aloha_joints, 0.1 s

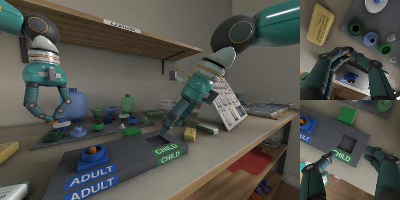R joints 114 56 -80 118 81 -53 109, 465 37 83, 16 49 -86, 95 -31 0, 72, tips 0 -45 146, 12 44 147, -12 44 147. L joints 79 114 -51 127 -75 78 23, 385 383 104, 0 0 -100, 96 -27 0, 0, tips 0 9 145, 12 -8 146, -12 -8 147. Torso joints 358. Base. Camera 181 24 182, 96 26 -11, 26 -97 0
[1.376, 1.983, -0.893, 2.208, -1.311, 1.362, 0.393, 0.00, 0.000, 0.009, 0.145, 0.012, -0.008, 0.146, -0.012, -0.008, 0.147, 1.984, 0.974, -1.398, 2.061, 1.422, -0.931, 1.903, 0.57, 0.000, -0.045, 0.146, 0.012, 0.044, 0.147, -0.012, 0.044, 0.147, 0.358, 0.000, 0.000, 0.000]

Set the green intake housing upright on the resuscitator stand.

[1.373, 1.978, -0.896, 2.209, -1.317, 1.361, 0.396, 0.00, 0.000, 0.005, 0.143, 0.012, -0.005, 0.145, -0.012, -0.004, 0.145, 1.976, 0.815, -1.405, 2.039, 1.142, -0.961, 2.313, 0.59, 0.000, -0.046, 0.146, 0.012, 0.045, 0.147, -0.012, 0.045, 0.147, 0.359, 0.000, 0.000, 0.000]
